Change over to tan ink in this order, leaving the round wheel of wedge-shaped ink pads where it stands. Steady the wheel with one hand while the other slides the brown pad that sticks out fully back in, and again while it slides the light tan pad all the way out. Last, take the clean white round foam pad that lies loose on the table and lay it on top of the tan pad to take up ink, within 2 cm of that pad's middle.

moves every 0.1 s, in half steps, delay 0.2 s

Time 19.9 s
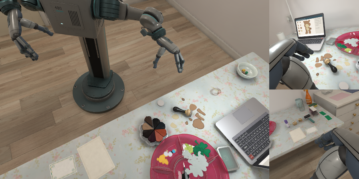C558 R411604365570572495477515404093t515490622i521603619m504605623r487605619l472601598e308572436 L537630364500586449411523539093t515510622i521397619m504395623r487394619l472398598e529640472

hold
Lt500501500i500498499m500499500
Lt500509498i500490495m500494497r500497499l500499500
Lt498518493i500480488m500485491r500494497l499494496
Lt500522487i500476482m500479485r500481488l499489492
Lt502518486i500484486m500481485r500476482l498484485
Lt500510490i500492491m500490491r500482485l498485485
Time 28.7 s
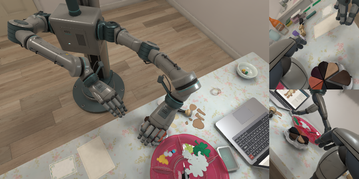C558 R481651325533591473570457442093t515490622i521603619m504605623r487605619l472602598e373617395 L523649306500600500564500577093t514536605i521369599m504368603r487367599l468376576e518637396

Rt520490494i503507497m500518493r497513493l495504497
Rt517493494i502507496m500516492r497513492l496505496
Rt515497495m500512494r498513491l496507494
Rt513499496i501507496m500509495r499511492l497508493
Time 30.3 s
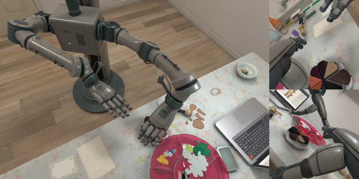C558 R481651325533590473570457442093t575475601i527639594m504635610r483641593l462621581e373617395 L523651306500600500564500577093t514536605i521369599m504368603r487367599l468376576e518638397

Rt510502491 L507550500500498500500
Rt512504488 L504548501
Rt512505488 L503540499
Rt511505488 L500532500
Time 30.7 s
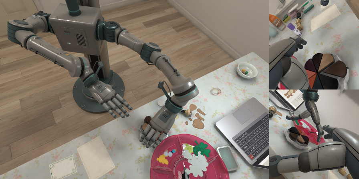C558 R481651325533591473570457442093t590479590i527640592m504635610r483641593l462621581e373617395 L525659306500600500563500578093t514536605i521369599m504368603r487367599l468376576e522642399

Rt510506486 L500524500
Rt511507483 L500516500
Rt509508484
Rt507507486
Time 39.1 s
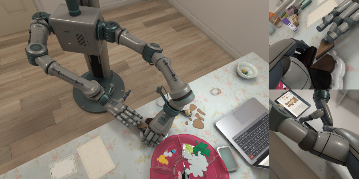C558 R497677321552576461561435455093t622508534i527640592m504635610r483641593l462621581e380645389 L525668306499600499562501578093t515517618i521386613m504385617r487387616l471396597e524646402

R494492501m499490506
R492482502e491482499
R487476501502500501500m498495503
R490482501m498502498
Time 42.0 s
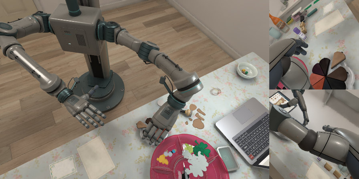C558 R460656312552577462562436455093t622508534i527640592m504636610r483641593l462621581e353620393 L525650306500600500562500578093t515532611i519376606m504388612r487377606l468380582e518637396

Lm501509490l507526474
Lm500503496l502506490
L501500503t500494500i500505502m500501498r500501498l502502494
L505498511496502495500t500488500i500511503
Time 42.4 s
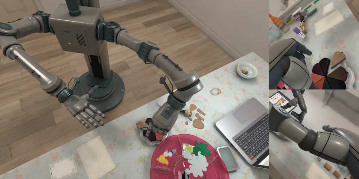C558 R460656313552577462562436455093t622508534i527640592m504636610r483641593l462621581e353620393 L525650306500600500562500578067t516511623i515396618m506462590r491467582l480464580e518637396

L508496520492502490500t500489500i500511503
L511496534485502486500t500491499i500510499l501500499
L513496542483504482500t500491494i500511490
L515496546482506481500t500489487i501513484
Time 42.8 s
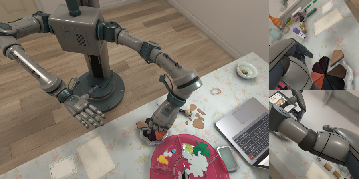C558 R460656312552577462562436455093t622508534i527640592m504636610r483641593l462621581e353620393 L526650308504600497563500578050t515500622i515406621m506464587r491468579l482468571e521639400

L514498545482506481500t500491487i501510486
L515500546482504481500i500503492
L514502545482504481500t501495495i501502497
L514504545482504481500t500498499i500501500r500500499
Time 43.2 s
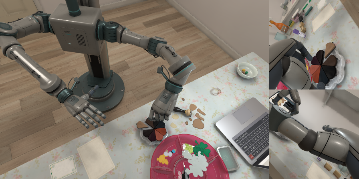C558 R460656312552577462562436455093t622508534i527640592m504636610r483641593l462621581e353620393 L530649317518597483566501575030t515487611i516421608m506464587r491468579l482468570e532643415

L514508545483504479500t500491498i501509498m500501497r500501497l501500498
L516512544483506479500t500497499i500503499m500500499r500500499l501500500
L516514544482506481500t501499499i500499500m500500501
L516516544482504481500m500499502r500500501e505504587
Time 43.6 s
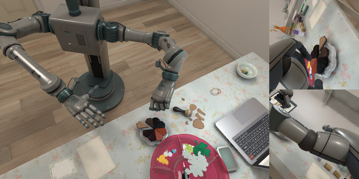C558 R460656313552577462562436455093t622508534i527640592m504636610r483641593l462621581e353620393 L533650327532590469568501573023t516482607i517424605m506464586r491469578l482468570e537646432

L515518543482504481500e500500584
L511518538485504483500
L509516530487504487500
L507512522492502490500
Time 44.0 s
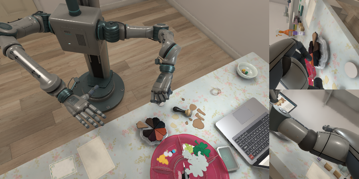C558 R460656312552577462562436455093t622508534i527640592m504636610r483641593l462621581e353620393 L536653335543580458571500571022t516481606i517424605m506464587r491469578l482468570e539647450

L506508516494502494500
hold
hold
hold
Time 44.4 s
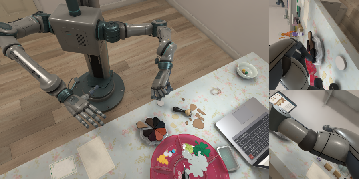C558 R460656313552577462562436455093t622508534i527640592m504636610r483641593l462621581e353620393 L538656341549572450572499569023t517481606i517423605m506464587r491469578l482468570e537648460

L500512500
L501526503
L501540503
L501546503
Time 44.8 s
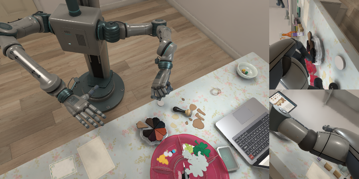C558 R460656313552577462562436455093t622508534i527640592m504636610r483641593l462621581e353620393 L538657341549571449573499569023t517481606i517423605m506464587r491469578l482468570e537648460

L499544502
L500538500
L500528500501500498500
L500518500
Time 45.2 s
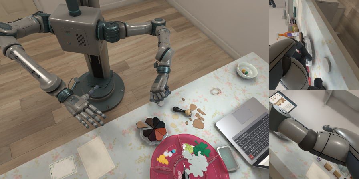C558 R460656312552577462562436455093t622508534i527640592m504636610r483641593l462621581e353620393 L538666342549571449573499569023t517481606i517423605m506464587r491469578l482468570e537649464

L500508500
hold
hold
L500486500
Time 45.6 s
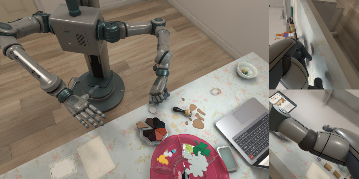C558 R460656313552577462562436455093t622508534i527640592m504636610r483641593l462621581e353620393 L538670342549571449573499569023t517481606i517423605m506464587r491469578l482468570e536649464

L498470499
L490458493
L481454485
L472458474
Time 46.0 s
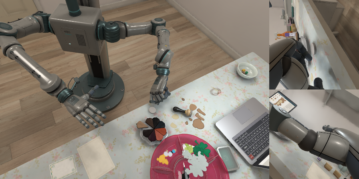C558 R460656313552577462562436455093t622508534i527640592m504636610r483641593l462621581e353620393 L538667342549571449573499569023t517481606i517423605m506464587r491469578l482468570e537649464

L464470467
L466480468
L472486474
L480490480
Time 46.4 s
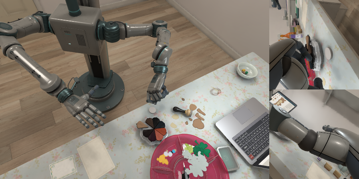C558 R460656313551577462562436455093t622508534i527640592m504636610r483641593l462621581e353620393 L533658337549571449573499569023t517481606i517423605m506464587r491469578l482468570e538648456

L485494486
L493496493499500502500
hold
hold
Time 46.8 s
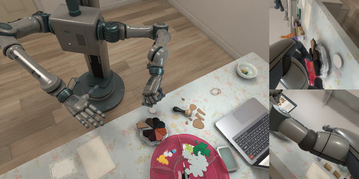C558 R460656313551577462562436455093t622508534i527640592m504636610r483641593l462621581e353620393 L528656332549571450573498569023t517481606i517423605m506464587r491469578l482468570e539647450

hold
L500514500
L500528500
L500540500
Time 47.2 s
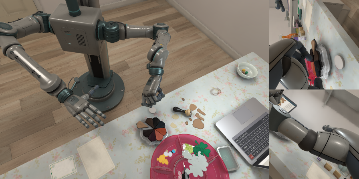C558 R460656313552577462562436455093t622508534i527640592m504636610r483641593l462621581e353620393 L528656332549571449573499569023t517481606i517423605m506464587r491469578l482468570e539647450

L498546499
L500544500
L500536500
L500528500
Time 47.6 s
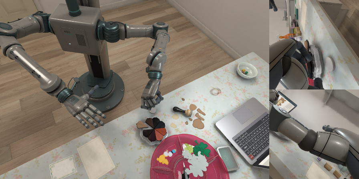C558 R460656313552577462562436455093t622508534i527640592m504636610r483641593l462621581e353620393 L527664332549571449573499569023t517481606i517423605m506464587r491469578l482468570e539648452

L500520500
hold
L500502500
hold
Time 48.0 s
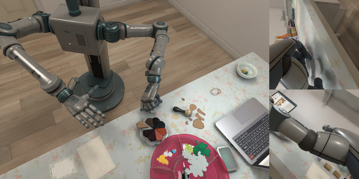C558 R460656312552577462562436455093t622508534i527640592m504636610r483641593l462621581e353620393 L527670332549571449573499569023t517481606i517423605m506464587r491469578l482468570e538648453

hold
L500502500
L500506500
L500508500
L500508500
L500508500
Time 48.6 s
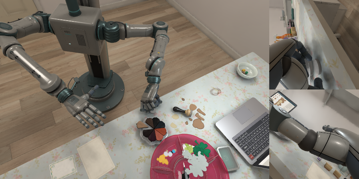C558 R460656313552577462562436455093t622508534i527640592m504636610r483641593l462621581e353620393 L527671332549571449573499569023t517481606i517423605m506464587r491469578l482468570e538648453

L500508500
L500500500
Lt501500500
hold
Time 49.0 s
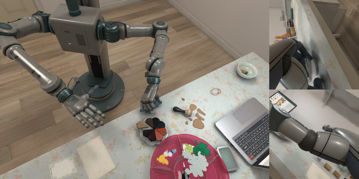C558 R460656313552577462562436455093t622508534i527640592m504636610r483641593l462621581e353620393 L527672332549571449573499569023t515481606i517423605m506464587r491469578l482468570e538648454

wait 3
Lt500498499i500502500
Lt501496498i501505500
Lt501496498
L500502500t501496499i500505500
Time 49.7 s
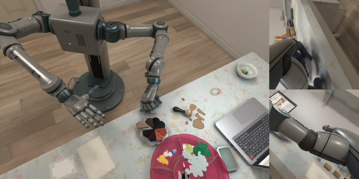C558 R460656313552577462562436455093t622508534i527640592m504636610r483641593l462621581e353620393 L527672332549571449573499569022t516481606i517424605m506464587r491469578l482468570e538648454

L500504500t501495500i500505500
Lt500498500i500502500m500501498r500500498l500500499
Li500501499m500501496r500501496l501500498
Lt500499499i500502499m500502496l501500497
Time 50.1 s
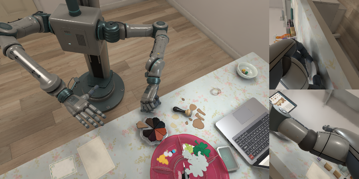C558 R460656313552577462562436455093t622508534i527640592m504636610r483641593l462621581e353620393 L527672332549571449573499569014t517476604i517429605m506464587r491469578l482468570e538648454

Lm500501496r500501496l501500497
Lr500501496
L503500499
Lm500501499
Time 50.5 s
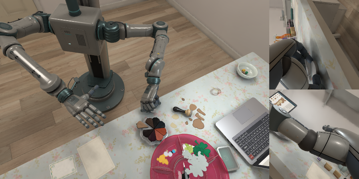C558 R460656313552577462562436455093t622508534i527640592m504636610r483641593l462621581e353620393 L527672332549571449573499569013t517475604i517429605m506465583r492469575l482468567e538648454

Ll501500500
Lt500498500
hold
hold
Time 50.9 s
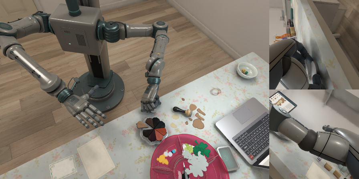C558 R460656313552577462562436455093t622508534i527640592m504636610r483641593l462621581e353620393 L528672332549571449573499569012t517475604i517430605m506466581r492470573l482468566e538648454

L500498500
L500492500
L500486500
L498476499
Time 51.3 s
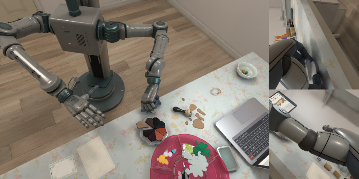C558 R460656313552577462562436455093t622508534i527640592m504636610r483641593l462621581e353620393 L528672332549571449573499569012t517475604i517430605m506466581r492470573l482469565e538648454

L498468499498498499500
L496454495
L492438490500496500500
L481438474502488501500
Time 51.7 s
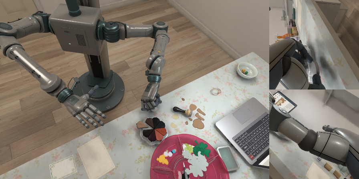C558 R460656312552577462562436455093t622508534i527640592m504636610r483641593l462621581e353620393 L528667331549570449572499569012t517475604i517430605m506466581r492470573l482469565e538648453

L469448453502480501500
L456466440500474500500
L447480434500472500500
L450490441498474499500
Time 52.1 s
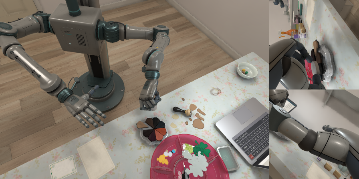C558 R460656313551577462562436455093t622508534i527640592m504636610r483641593l462621581e353620393 L524655326553571454566499575012t517475604i517430605m506466581r492470573l482469565e539647441

L455494452498478499500
L464498467500484500500
L474498478500490500500
L487498487498494499500
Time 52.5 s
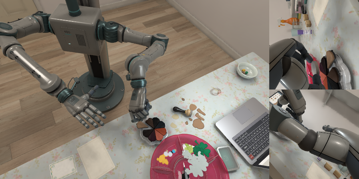C558 R460656312551577462562436455093t622508534i527640592m504636610r483641593l462621581e353620394 L514651313561571465550499586012t517475604i517430605m506466581r492470573l482469565e534646421

L496500495
hold
hold
L503512499
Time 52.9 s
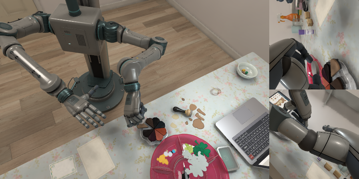C558 R460656312551577462562436455093t622508534i527640592m504636610r483641593l462621581e353620393 L511651310563570468546500589012t517475604i517430605m506466581r492470573l482469565e532645416

L507524497
L511534495
L512538496
L508536498
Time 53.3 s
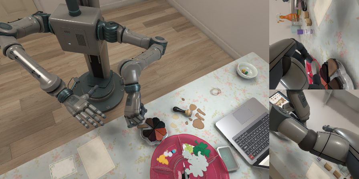C558 R460656313552577462562436455093t622508534i527640592m504636610r483641593l462621581e353620393 L511653310563570468546500589012t517475604i517430605m506466581r492470573l482469565e533646417

L503528499
L500520500
L500512500
L500506500
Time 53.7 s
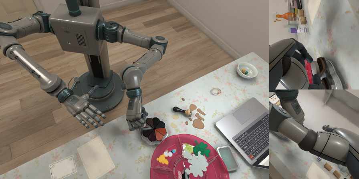C558 R460656312552577462562436455093t622508534i527640592m504636610r483641593l462621581e353620393 L513660309563570468546500589012t517475604i517430605m506466581r492470573l482469565e534647419

hold
hold
hold
Lt500499500i500501500
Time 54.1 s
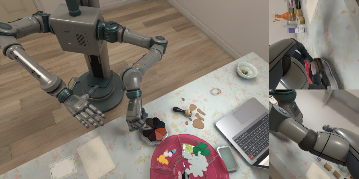C558 R460656313552577462562436455093t622508534i527640592m504636610r483641593l462621581e353620393 L513662309563570468546500589012t517475604i517430605m506466581r492470573l482469565e534647419

Lt500501500i500499500r500500499l501500500
Lt500503500i500497500r500500499l501500500
Lt499505501i499494500r499500500l500500501
Lt499506502i499493500m500499503r500499502l500499502
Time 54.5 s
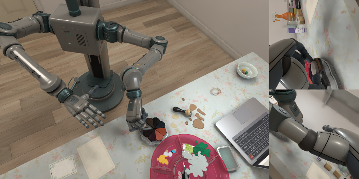C558 R460656313552577462562436455093t622508534i527640592m504636610r483641593l462621581e353620393 L513663309563570468546500589012t517475604i517430605m506466581r492470573l482469565e534647419

Lm500498504r500499503l500500503
Li500498500m500498505r500499503l500499504
L500498500r499499503
hold
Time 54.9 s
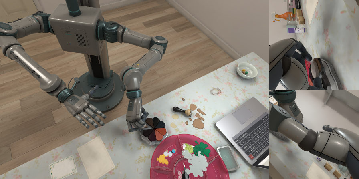C558 R460656313552577462562436455093t622508534i527640592m504636610r483641593l462621581e353620393 L513663309563570468546500589022t516481606i516422605m506465583r492469575l482468567e534647419

L500496500r500500501l500500502
L500490500
L500482500
L500472500
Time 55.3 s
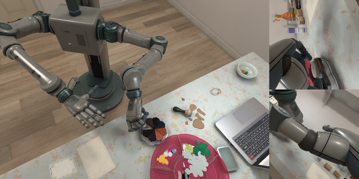C558 R460656313552577462562436455093t622508534i527640592m504636610r483641593l462621581e353620393 L513662309563570468546500589024t516482606i516422605m506464586r491469578l482468570e534647419

L498462503
L493448517
L488436533
L483436551
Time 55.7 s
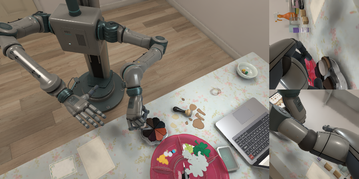C558 R460656312552577462562436455093t622508534i527640592m504636610r483641593l462621581e353620393 L513657309563570468546500589024t516482606i516422605m506464586r491469578l481468571e533646418

L481442562
L482454557503500499500
L484464547
L489474536
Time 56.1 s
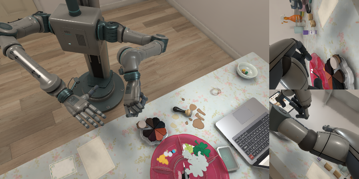C558 R460656312552577462562436455093t622508534i527640592m504636610r483641593l462621581e353620393 L510644318563570467546500589024t516482606i516422605m506464586r491469578l481468571e534644420

L494482524500500500500
L497492512
hold
hold
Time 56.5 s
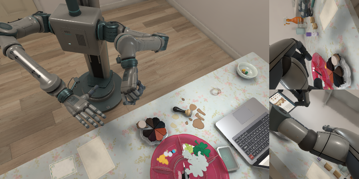C558 R460656313552577462562436455093t622508534i527640592m504636610r483641593l462621581e353620393 L507637327563571468546499589024t516482606i516422605m506464586r491469578l481468571e535643422

hold
hold
hold
hold
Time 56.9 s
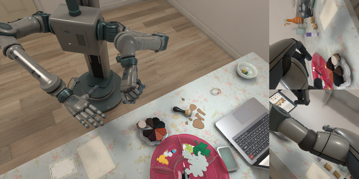C558 R460656313552577462562436455093t622508534i527640592m504636610r483641593l462621581e353620393 L507637328563570468546499589024t516482606i516422605m506464586r491469578l481468571e535643422

hold
hold
hold
hold
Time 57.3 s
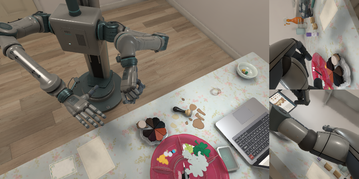C558 R460656313552577462562436455093t622508534i527640592m504636610r483641593l462621581e353620393 L507637328563571468546499589024t516482606i516422605m506464586r491469578l481468571e535643422

done
